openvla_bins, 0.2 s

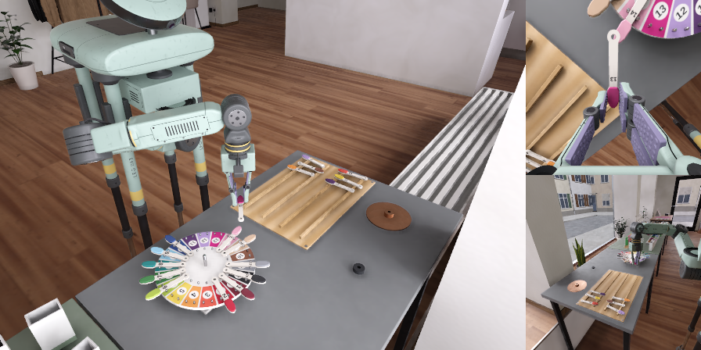R -62 56 997, 1 83 56, -100 4 -5, 17. Base. Camera 690, -1 -83 -55

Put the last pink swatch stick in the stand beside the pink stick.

108 145 105 128 152 143 25 128 128 128
